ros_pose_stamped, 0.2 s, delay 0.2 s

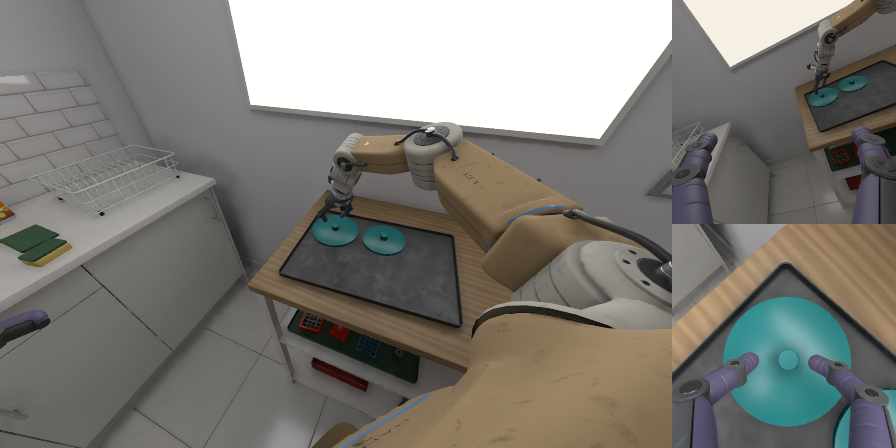R 592 -448 973, 39 -12 -91, -29 -96 0, 48, tips 0 -33 146, 0 32 146. L 379 126 1303, 55 -78 -30, -82 -44 -38, 126, tips 0 75 146, 0 -74 147. Base. Head -38 39. Camera 86 -53 1457, 61 -49 -63, -62 -78 0
right_pose: {position: {x: 0.5918, y: -0.4476, z: 0.9729}, orientation: {x: 0.968, y: -0.142, z: 0.206, w: 0.029}}
right_gripper: {position: 0.0476}
right_thumb: {thumb_x: 0.0000, thumb_y: -0.0326, thumb_z: 0.1458}
right_index: {index_x: 0.0000, index_y: 0.0316, index_z: 0.1464}
left_pose: {position: {x: 0.3792, y: 0.1258, z: 1.3031}, orientation: {x: 0.627, y: -0.507, z: 0.570, w: 0.158}}
left_gripper: {position: 0.1261}
left_thumb: {thumb_x: 0.0000, thumb_y: 0.0746, thumb_z: 0.1460}
left_index: {index_x: 0.0000, index_y: -0.0741, index_z: 0.1465}
base: {forward: 0.0000, left: 0.0000, turn_left: 0.000}
head: {pan: -0.671, tilt: 0.674}

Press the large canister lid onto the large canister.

right_pose: {position: {x: 0.5899, y: -0.4527, z: 0.9446}, orientation: {x: 0.968, y: -0.138, z: 0.206, w: 0.028}}
right_gripper: {position: 0.0382}
right_thumb: {thumb_x: 0.0000, thumb_y: -0.0276, thumb_z: 0.1458}
right_index: {index_x: 0.0000, index_y: 0.0266, index_z: 0.1464}
left_pose: {position: {x: 0.3785, y: 0.1252, z: 1.3033}, orientation: {x: 0.627, y: -0.507, z: 0.570, w: 0.157}}
base: {forward: -0.0002, left: -0.0002, turn_left: -0.001}
